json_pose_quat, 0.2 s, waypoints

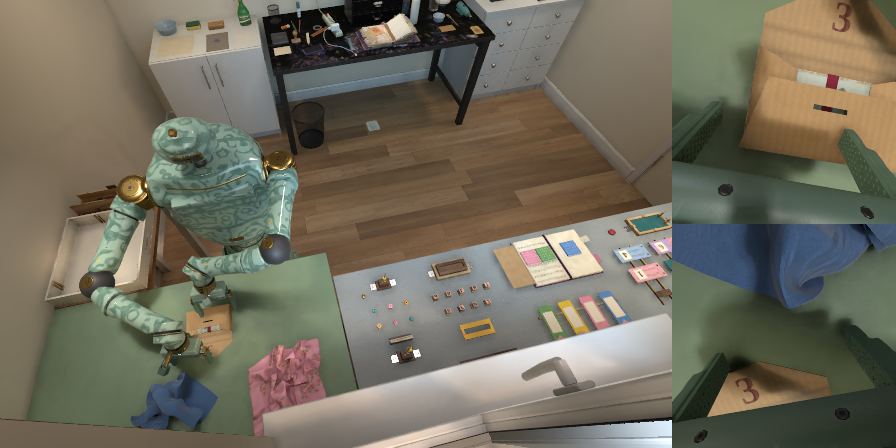R 586 -174 20, 19 -4 -98, -14 -99 2, 110. L 434 -81 37, 36 0 -93, -3 -100 -1, 110. Base. Camera 918 304 1203, -54 8 -84, 20 98 -4
{"right": {"position": [0.586, -0.174, 0.020], "rotation": [0.016, 0.993, -0.070, 0.096], "gripper": 0.110}, "left": {"position": [0.434, -0.081, 0.037], "rotation": [0.004, -0.983, 0.014, -0.181], "gripper": 0.110}, "base": [0.000, 0.000, 0.000]}

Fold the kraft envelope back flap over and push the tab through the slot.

{"right": {"position": [0.580, -0.174, 0.020], "rotation": [0.018, 0.991, -0.064, 0.115]}, "left": {"position": [0.436, -0.079, 0.032], "rotation": [0.017, -0.983, 0.011, -0.182]}}
